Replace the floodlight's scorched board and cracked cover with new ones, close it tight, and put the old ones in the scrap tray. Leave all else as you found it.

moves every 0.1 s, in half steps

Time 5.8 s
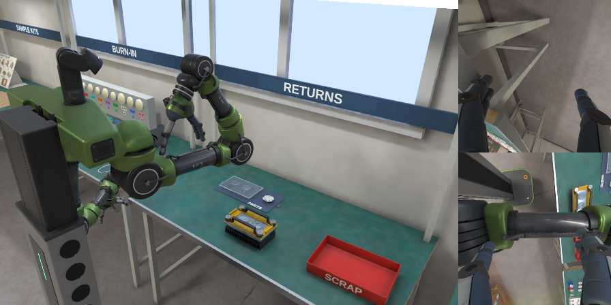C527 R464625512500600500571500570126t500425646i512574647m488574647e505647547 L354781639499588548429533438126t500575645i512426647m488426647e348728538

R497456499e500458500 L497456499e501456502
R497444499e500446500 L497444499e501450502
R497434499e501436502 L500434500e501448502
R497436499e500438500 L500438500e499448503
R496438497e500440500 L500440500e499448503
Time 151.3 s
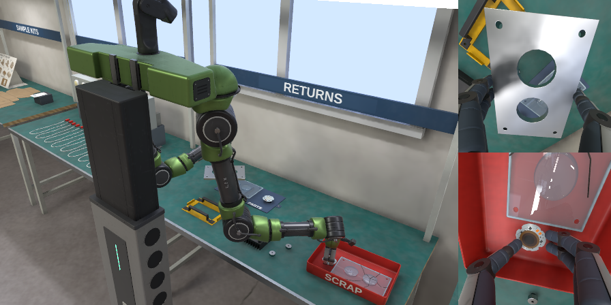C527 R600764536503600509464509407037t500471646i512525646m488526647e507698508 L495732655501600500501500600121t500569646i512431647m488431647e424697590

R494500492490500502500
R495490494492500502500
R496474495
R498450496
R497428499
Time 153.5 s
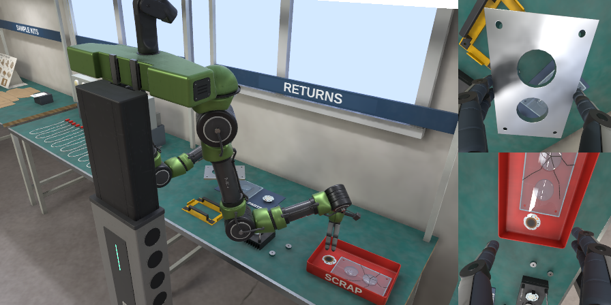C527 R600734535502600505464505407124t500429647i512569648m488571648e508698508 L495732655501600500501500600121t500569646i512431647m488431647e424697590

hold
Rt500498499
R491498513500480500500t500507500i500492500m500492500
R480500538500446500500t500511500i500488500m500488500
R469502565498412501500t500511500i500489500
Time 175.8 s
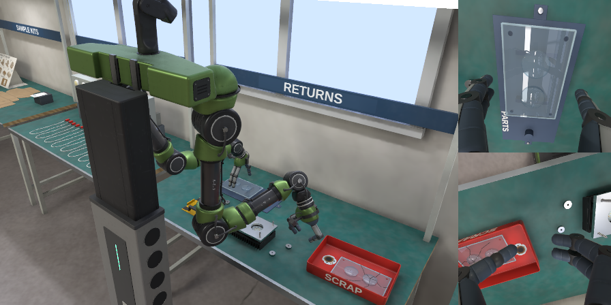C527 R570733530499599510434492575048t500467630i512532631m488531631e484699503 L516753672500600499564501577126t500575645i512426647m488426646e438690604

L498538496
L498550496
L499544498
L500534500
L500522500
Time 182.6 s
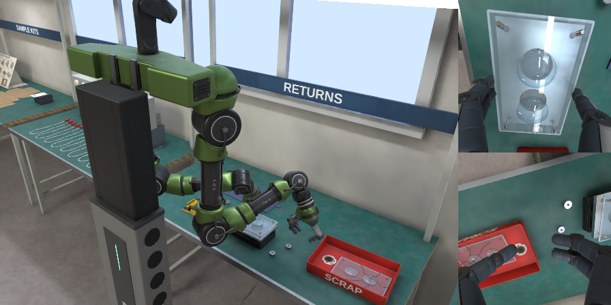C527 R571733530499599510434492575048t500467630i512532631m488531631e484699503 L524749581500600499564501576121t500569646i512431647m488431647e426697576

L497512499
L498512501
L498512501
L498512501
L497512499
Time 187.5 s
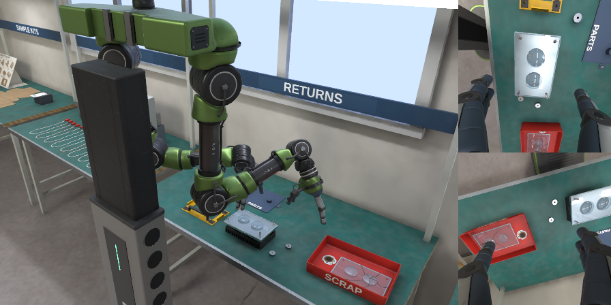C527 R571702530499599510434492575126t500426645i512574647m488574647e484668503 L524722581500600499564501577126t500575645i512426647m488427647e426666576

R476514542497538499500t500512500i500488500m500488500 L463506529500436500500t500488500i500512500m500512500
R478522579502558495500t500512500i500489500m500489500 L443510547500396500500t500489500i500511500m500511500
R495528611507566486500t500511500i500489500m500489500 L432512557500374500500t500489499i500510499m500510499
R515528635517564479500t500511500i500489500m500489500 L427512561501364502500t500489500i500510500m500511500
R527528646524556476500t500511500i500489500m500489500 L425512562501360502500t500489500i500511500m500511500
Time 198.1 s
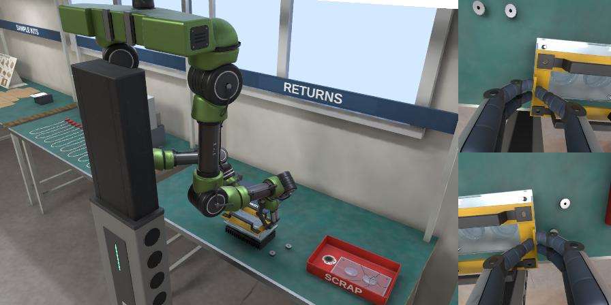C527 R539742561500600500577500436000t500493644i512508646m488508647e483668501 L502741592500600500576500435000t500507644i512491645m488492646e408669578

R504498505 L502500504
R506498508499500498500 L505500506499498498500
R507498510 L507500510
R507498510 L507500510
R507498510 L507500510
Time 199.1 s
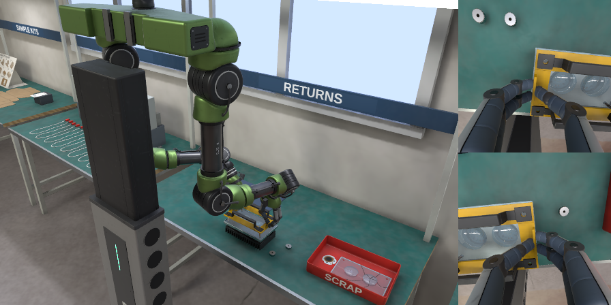C527 R542742565501600499577499436000t500493644i512508646m488508647e487668504 L505742596501600499577499437000t500507644i512491645m488491646e411668579

R501512502 L501510502
R500512500 L498512501
R499512498500500500500 L497514499
R499512498 L497514499
R497514499 L497514499
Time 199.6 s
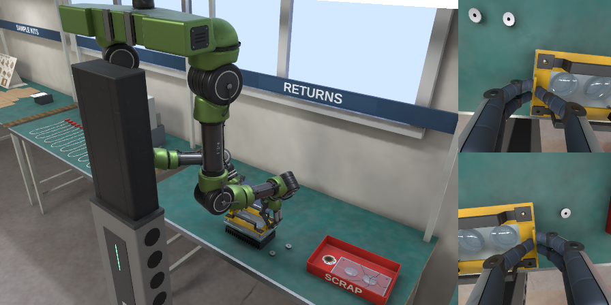C527 R543745565501600499577499436000t500493644i512508646m488508647e488668505 L505745596501600499577499436000t500507644i512491645m488491646e412668580

R499514498 L497514499
R499514498 L497514499
R499514498 L497512499
R497514499 L497514499
R497512499 L497512499
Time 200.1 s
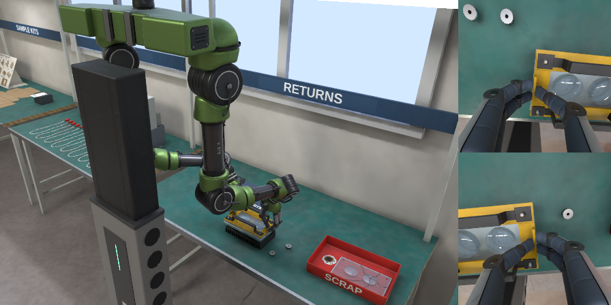C527 R543748565501600499577499436000t500493644i512508646m488508647e489669505 L505748596501600499577499436000t500507644i512491645m488491646e413668580

R497512499 L498512501
hold
hold
hold
R499496498t500516491i500486493m500485493 L497498499t500485492i500512494m500513494
R499492498t500507496i500494497m500493497 L497492499t500493497i500506498m500506498
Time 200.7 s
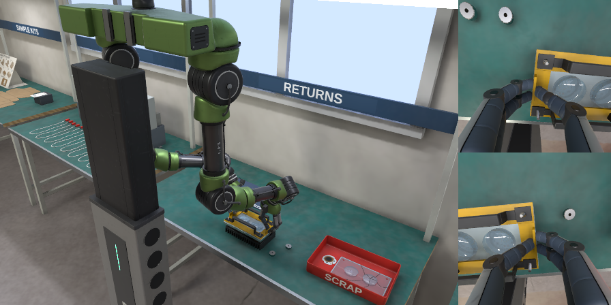C527 R542750565501600499577499436000t500493644i512508646m488508647e489669505 L505750596501600499577499436000t500507644i512491645m488491646e413668580

R498468496t500499500i500501500m500501500 L498466501t500501500i500499500m500499500
R498442492500504500500t500499500i500502500m500502500 L496440511500498500500t500502500i500498500m500498500
R501428478500528500500t500498500i500503500m500503500 L491424546500492500500t500502500i500497500m500497500
R502432462500560500500t500497500i500504500m500504500 L484428589500484500500t500503500i500496500m500496500
R505452445500594500500t500492499i500510500m500510500 L479450629500478500500t500509500i500490500m500490500
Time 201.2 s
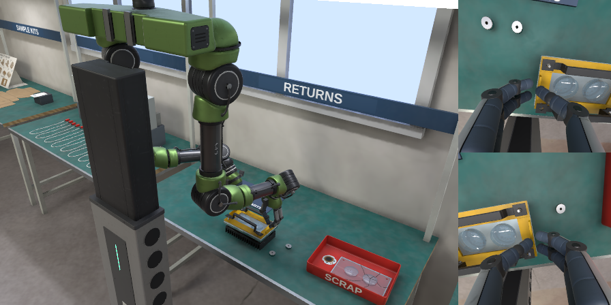C527 R543740562501600499568499427005t500489645i512511646m488511647e484668502 L504739602501600499579499439005t500510644i512489646m488488646e412668580

R503474437501618502500t500486500i500513500m500514500 L476474651501474502500t500514501i500488501m500488500
R503498437503630501500t500488501 L476496660501472502500t500512501i500490501m500490500
R503520441502626499500 L477516657503470501500i500494501
R502560453501592497500 L480558627503478501500t500504500i500497500m500497500
R503596463501552497500i500502500 L485596586503486501500t500502500
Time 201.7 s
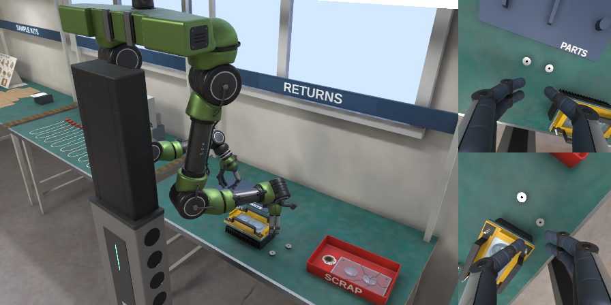C527 R544740550499600500492500400032t500475646i512523646m488524647e468665495 L500739634501600499590499456031t500524645i512477647m488476646e418667588

R500610476 L492610544
R500596487 L497598517
R499564494 L499568503
R499538498 L497540499
L496518497
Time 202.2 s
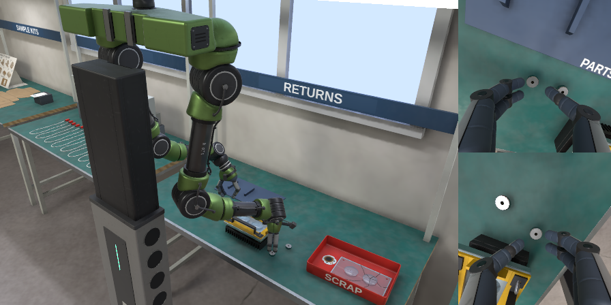C527 R544757548500600500483500401033t500475646i512525646m488525647e470666497 L499757639500600500591500458032t500525645i512476646m488476646e425665594

R497506499 L496508497
hold
hold
R500500500 L500498500
hold
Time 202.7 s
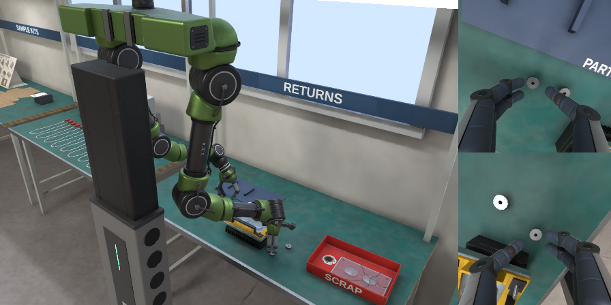C527 R544758548500600500483500401033t500475646i512525646m488525647e470666497 L499758639500600500591500458032t500525645i512476646m488476646e425665595

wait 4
L497500499
hold
hold
hold
R499520498 L497520499
R500542500 L497542499
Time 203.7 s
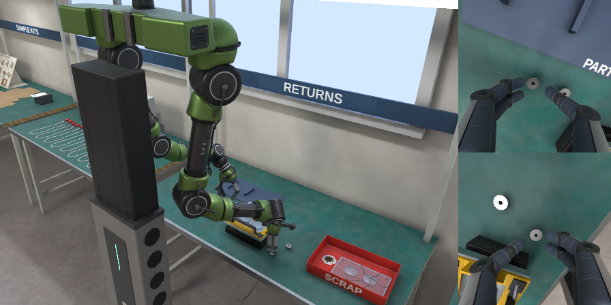C527 R544759548500600500483500401033t500475646i512525646m488525647e471666497 L499759639500600500591500458032t500525645i512476646m488476646e425665595

R500548500 L497548499
R502538499 L497538499500498500500
R499522498 L497520499
L497508499
L497502499
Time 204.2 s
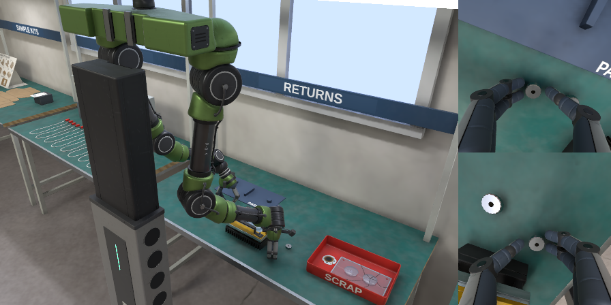C527 R545766548500600500483500401033t500475646i512525646m488525647e474667499 L499766639500600500591500459032t500525645i512476646m488476646e428664598

hold
hold
hold
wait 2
Rt500499500 L502500499
hold
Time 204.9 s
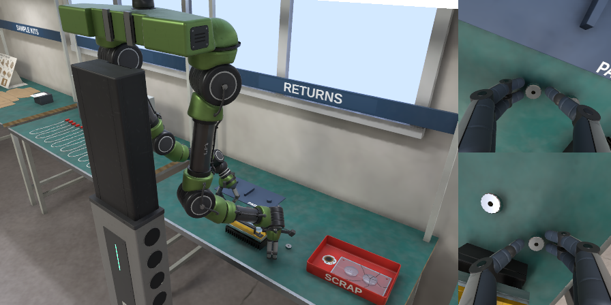C527 R544766548500600500483500401033t500475646i512525646m488525647e474667499 L499766639500600500591500459032t500525645i512476646m488476646e429663598

hold
hold
Rt500505500i500497500m500496500 Lt500496500i500504500m500504500
Rt500512500i500489500m500488500 Lt500489500i500512500m500511500
Rm500489500 Lt500496499i500503499m500503499
Rt500504499i500498500m500497499 Lt500492497i500506498m500506498
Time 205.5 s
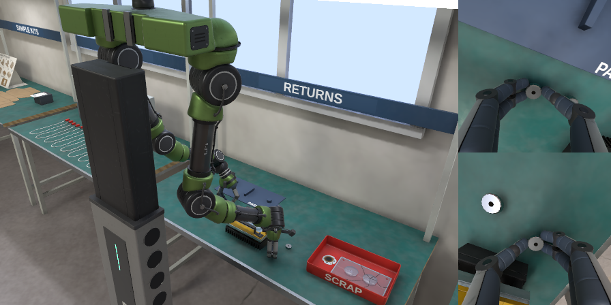C527 R545766548500600500483500401018t500482646i512518647m488517647e474667499 L499766639500600500591500458020t500519645i512482646m488481646e429663598

Rt500506497i500497499m500497498 Lt500489496i500508497m500508497
Rt500510495i500494497m500494497 L497498499t500493498i500505499m500506499
R499498498i500493497 L497496499t500496500i500503500
R499492498t500505498i500494498 L497490499t500496499i500504499m500506499
R499484498 L499484498
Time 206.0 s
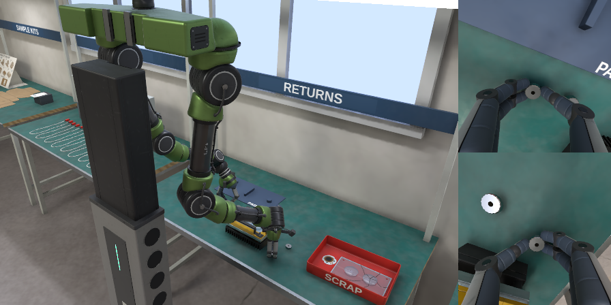C527 R545766547500600500483500401017t500484644i512518646m488517646e474667499 L499766639500600500591500458016t500517644i512484646m488483646e429663598

R497474499t500505499 L499474498t500495498i500504499
R498468501 L499468498
R498474501 L497474499
hold
hold
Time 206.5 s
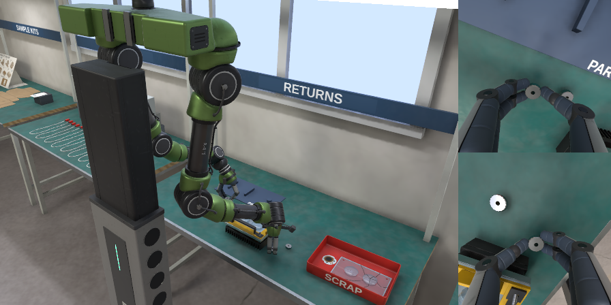C527 R544761548500600500483500401017t500483645i512517646m488517646e472666498 L499761639500600500591500459016t500517644i512484646m488483646e426665596

hold
hold
R499476498 L499466498
R499452498 L499428498
R499420498 L502384490
R496400500 L507364477500508500500
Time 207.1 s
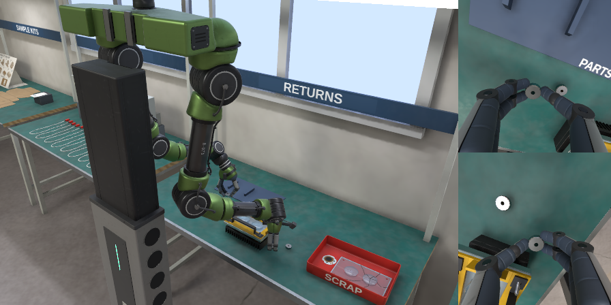C527 R545755548500600500483500401017t500483645i512517646m488517646e469666497 L499752639500600500591500458016t500517644i512484646m488483646e423666592

R482390509498496501500 L518384440500544500500t500494498i500505499m500507498
R466394522498490501500t500507498 L532420403501586502500t500493498
R445424537498478501500t500508497i500493498m500494498 L545460370501620502500t500492497i500506498m500508497
R430460548500470500500t500509497m500493498 L554484355498634501500
R429496547501470502500i500492498 L551502359498630501500
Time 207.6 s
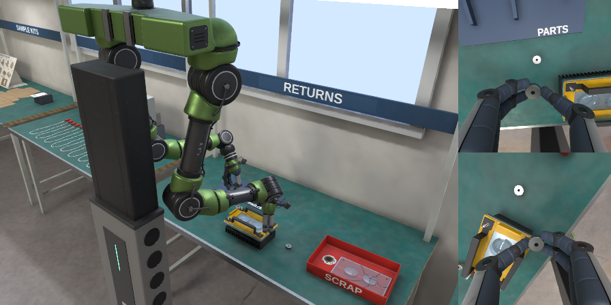C527 R537737553500600499493499400016t500484645i512517646m488517646e465664490 L506736621500600501555501416015t500516644i512484646m488483646e424666589

R441516539501476502500 L545514375496616502500i500506498m500508497
R461524525m500492498 L529522411497580499500
R477524513 L517526448
R489518505 L504522476
L500516491
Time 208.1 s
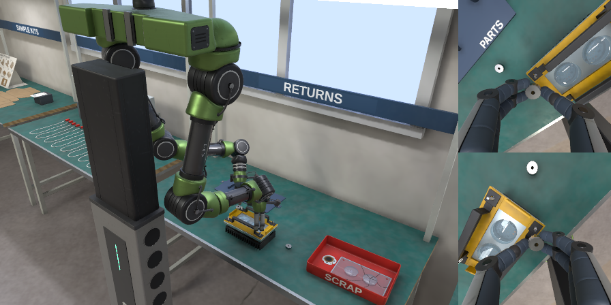C527 R529741558500600499503499400016t500484645i512517646m488516646e467663486 L512740603500600500504500400015t500516644i512484646m488483646e434664589

R498504501 L498508496
hold
hold
hold
hold
R502500499 L502500499
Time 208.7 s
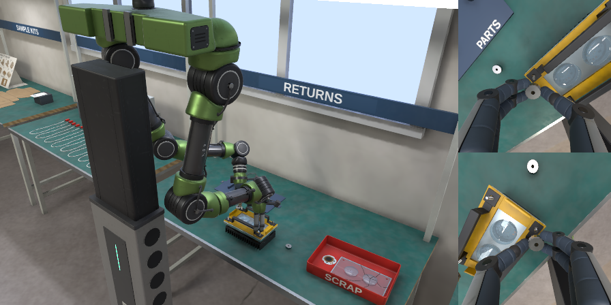C527 R529742558500600500503500400016t500484645i512517646m488516646e467663486 L512742603500600500504500400015t500516644i512484646m488483646e434664589

R506502499 L506502499
R511504499 L511504499
R511504499502498499500 L513504499
R511504499 L511504499
R508506498 L508506498
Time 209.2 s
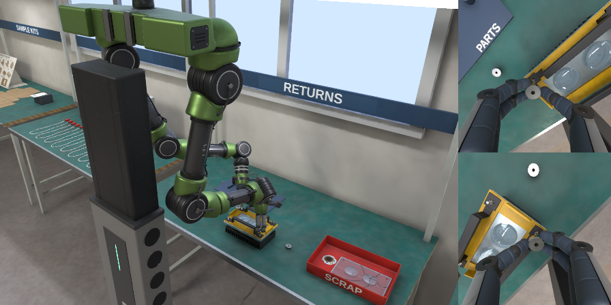C527 R531743558500600500504500400016t500484645i512517646m488516646e468664488 L515742603500600500504500400015t500516644i512484646m488483646e436663590

R504508498 L504510498
R499512498 L502512499
R497514499 L498512501
R497514499 L498512501
R498514501 L498512501
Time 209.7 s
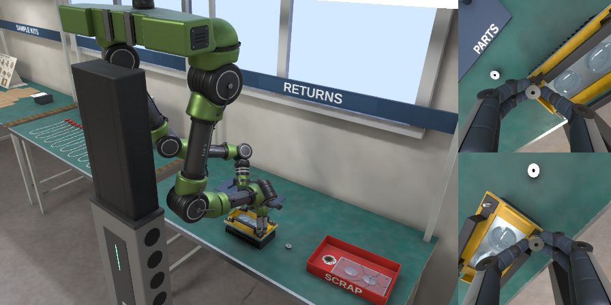C527 R532745558500600500504500400016t500484645i512517646m488516646e468664489 L515745603500600500504500400015t500516644i512484646m488483646e438662590

R500512500 L497512499
R499512498 L499512498
R499510498 L497512499
R497508499 L497510499
hold
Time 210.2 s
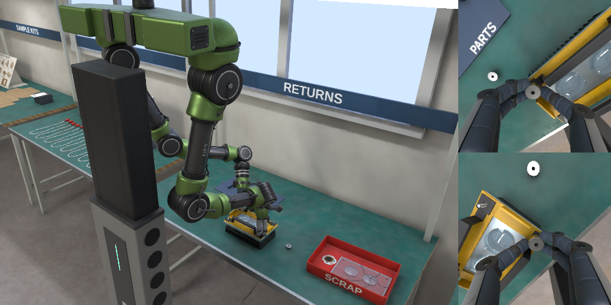C527 R532748558500600500504500400016t500484645i512516646m488516646e469665489 L515748603500600500504500400015t500517644i512485646m488483646e439662591

hold
Lt500493498
Li500505498m500507498
Li500506498
Rt500507497m500493497 Li500505498
Rt500503499i500497499m500497499 L499500498t500497499i500502499m500503499
R498498501t500499500i500501500m500501500 L499498498t500501500i500499500m500499500
R498494501t500498500i500502500m500502500 L499494498t500502500i500498500m500498500
R498490501t500497500i500503500m500503500 L499488498t500503500i500497500m500497500
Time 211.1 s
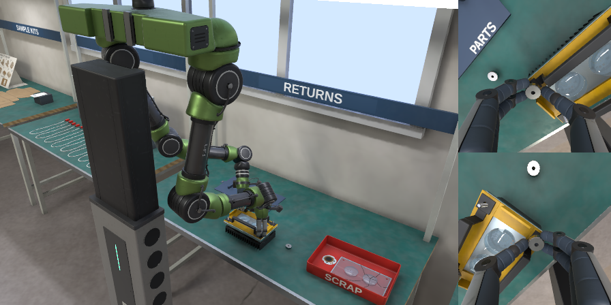C527 R532748558500600500504500400020t500482645i512518646m488518647e469665489 L515748603500600500504500400019t500519645i512483646m488482646e439662591

R499482498t500496500i500504500m500504500 L499482498t500503500i500497500
R499474498 L497474499m500498500
R499472498 L497474499
R497478499t500498500 L497478499i500499500
R497484499m500501500 L498484501t500501500i500498500m500499500
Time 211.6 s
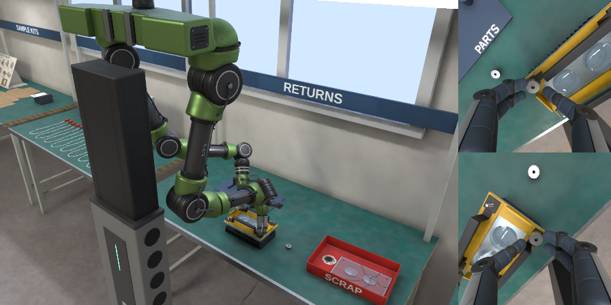C527 R532743558500600500504500400027t500478645i512522646m488522647e468664489 L515743603500600500504500400024t500521645i512480646m488479646e437662590

L500490500t500502501i500498501
Ri500501500 Li500498501
Lm500499501
R497498499 Lt500501500i500499500
L497498499m500499500
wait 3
R498498501500502500500t500501500i500499500m500498500 L497498499500480500500t500499500i500501500m500501500
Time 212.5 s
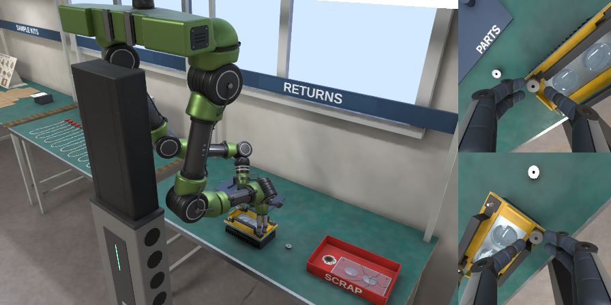C527 R532742558500600500504500400029t500477645i512523646m488522647e468664488 L515742603500600500504500400029t500524645i512478646m488478646e437662590

R498498501499496498500t500504500i500496500m500495500 L497498499501456502500t500495500i500504500m500504500
R497498499497456499500 L497500499501416502500
R496500500497406499500t500504500i500496500m500495500 L499500498500382500500t500495500i500504500m500504500
R497500499500366500500t500504500i500496500m500495500 L500500500502358499500t500495500i500505500m500504500
R497498499501352502500t500504500i500496500m500495500 L500498500501348497500t500495500m500504500
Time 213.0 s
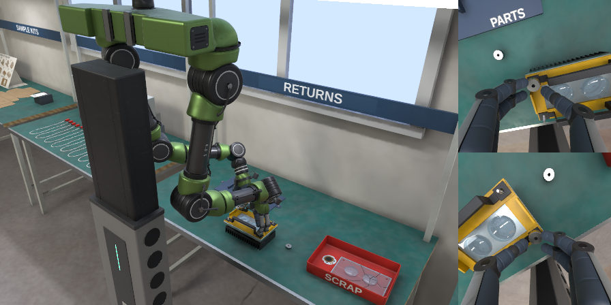C527 R532743558501600499543498410018t500482645i512518646m488516647e472666492 L515743603499600501559501420018t500518645i512482646m488482646e427666586

R497498499502356504500t500504500i500496500m500495500 L500498500501356497500t500495500i500505500m500504500
R497498499499366503500t500504500i500496500m500495500 L501498502501366497500t500495500i500505500m500504500
R496498497501370497500t500504500i500496500m500495500 L502498499501394497500t500495500i500505500m500504500
R495498494503366488500t500504500i500496500m500495500 L501498497500432496500t500495500i500505500m500504500
R492498493508360479500t500504500i500495500m500495500 Lt500495500i500505500m500504500
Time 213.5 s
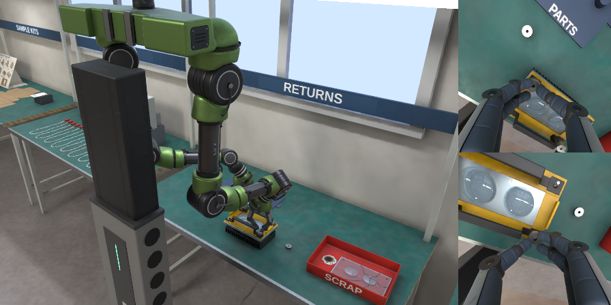C527 R532743558503600501599497486006t500488645i512512646m488509647e483668500 L516742603499600500600501494004t500510645i512489647m488488646e417668581

R492500493509354472500t500504500i500495500m500495500 Lt500495500i500505500m500505500
R494500492509350472500t500504500i500495500m500496500 L497498499i500505500m500505500
R497500493502348477500t500504500i500495500 Lm500505500
R500498496492346484500t500501500i500499500 Li500501500m500501500
R503498501481346491500t500504498i500497498m500496498 Lt500496498i500503499m500502499
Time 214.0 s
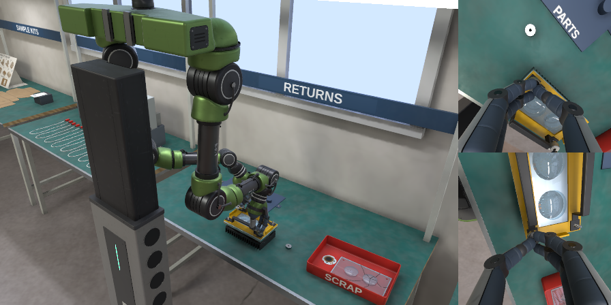C527 R531743557512598515559481579000t500493645i512506647m488505647e482668496 L516742603500600500600500498000t500506646i512495647m488494647e417668581

R504498505471348500500t500508497i500494498m500493497 Lt500492496i500506497m500505497
R505498506465350505500t500510495i500493497m500491496 Lt500489495i500508496m500507497
R504498505467350505500t500506497i500495498m500494497 Lt500496498i500504498m500503499
R503496501478348501500t500500501i500501500m500499499 Lt500499500i500502500m500501500
R499498498488346499500t500500501 Lm500501500
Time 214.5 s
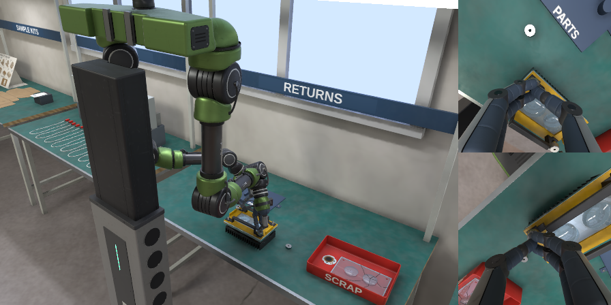C527 R533743558500600502457499590000t500495644i512504645m488503646e486668498 L516742603500600500600500498000t500503644i512495646m488495646e417668581

R498498496496346500500m500499500 Lm500501500
R499500498499346498500t500501499i500499500 Li500502499
R500502500500344500500 L497504499
R499506503502350499500 L498508501
R499510503502364499500m500498499 L498512501
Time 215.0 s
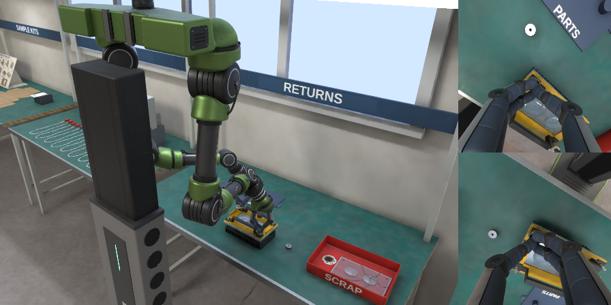C527 R533743558499600499400499501000t500495644i512505646m488503646e479665484 L515743603500600500600500498000t500504645i512495647m488494646e417668581

R496512502502378499500 L500512500
R497512499504430498500 L499512498500522500500
R497512499504500498500 L497512499501554502500t500497499i500504499m500502499
R499514498502562499500t500505498i500496498m500496498 L496516497500586500500t500493496i500507497m500506497
R498518496501606502500t500509496i500494497m500493497 L496518497498612501500t500491496i500508497m500507497
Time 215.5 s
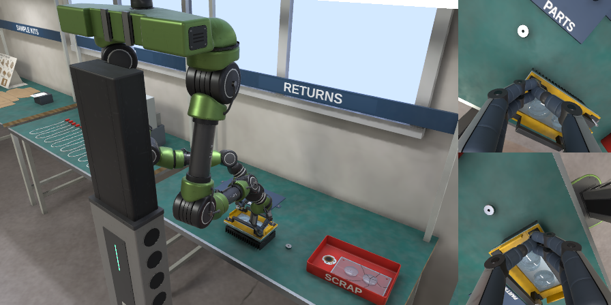C527 R532744558500600500407500464000t500495644i512504645m488502646e476664480 L515744603500600501597500476000t500503644i512495646m488495646e419667582

R500520496501634502500 L496520497498634501500t500491496
R500520496500650500500 L496520497498648501500
R498518496498658501500 L496520497498656501500
R498518496498660501500 L497520499496658502500i500508497
R496518497499660503500 L497520499496658502500
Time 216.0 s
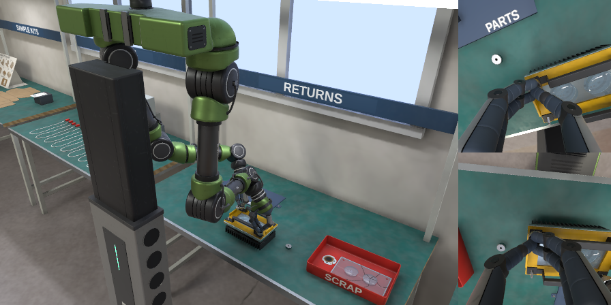C527 R533744558501600501419500559000t500495643i512503645m488502645e484667492 L515744603500600502531502405000t500502644i512496646m488495645e433664588

R496518495508658503500 L497520499496658502500
R493518494518656500500 L497520499496658502500
R490520494528654498500 L497520499500656500500
R490520494532654498500 L496518500504656498500
R489520496529654502500 L496518500505656496500
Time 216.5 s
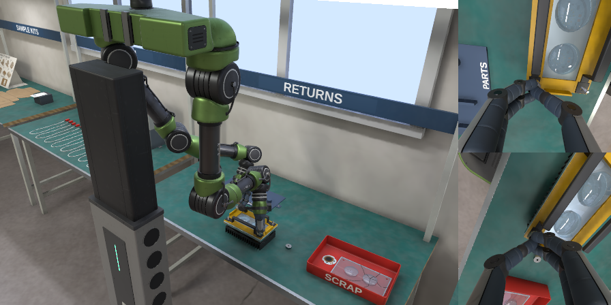C527 R532745557508599512515487598000t500496643i512503645m488502645e485668498 L514744603502600502429503430000t500502644i512496645m488496645e450657591

R492520502522656509500 L496518500504656498500
R494518505509656520500t500507498 L498518501502654504500
R500518509498656528500 L500518500501654511500
R502518510491654533500t500502500i500498500m500497500 L501520502501656511500
R505518511489654534500 L500520500502658508500
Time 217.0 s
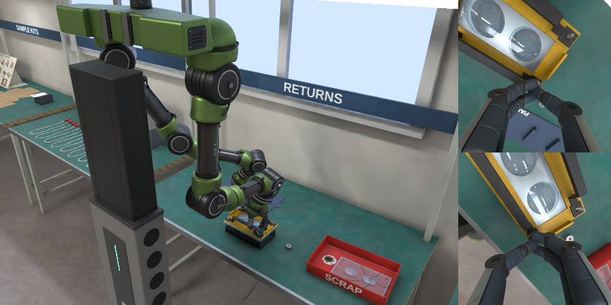C527 R531745557511599507594488531000t500497643i512504645m488502645e483668499 L515744604502600500405502531000t500502644i512496645m488496645e452656585

R504518509493654528500t500504499i500496499m500496499 L500520500501658506500
R503518507498656519500 L500520500502658504500
R501518506500658509500t500506498i500495499m500495499 L500520500501658502500
R503518505502658504500 L500520500500658500500
R502518504501658502500t500507497i500495498m500494498 L500520500500658500500
